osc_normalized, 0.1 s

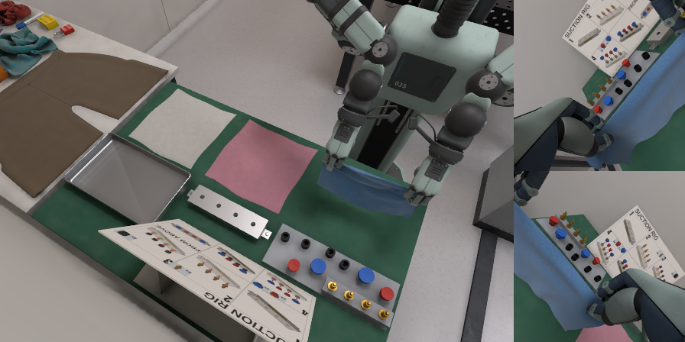R 487 -96 156, -1 0 -100, 100 0 -1, 2, tips 11 33 104, 18 44 106, 3 53 106, -10 42 103. L 488 86 157, 1 0 -100, -100 0 -1, 1, tips 12 -31 104, 17 -44 105, 3 -45 105, -11 -40 102. Base. Camera 950 -58 802, -45 -27 -85, -50 87 -1

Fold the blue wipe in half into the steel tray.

[-0.001, 0.008, 0.001, 0.000, 0.000, 0.000, 1.00, 0.000, 0.000, 0.000, 0.000, 0.000, 0.000, 0.000, 0.000, 0.000, 0.000, 0.000, 0.000, -0.001, 0.008, 0.000, 0.000, 0.000, 0.000, 1.00, 0.000, 0.000, 0.000, 0.000, 0.000, 0.000, 0.000, 0.000, 0.000, 0.000, 0.000, 0.000, 0.003, -0.021, 0.000]
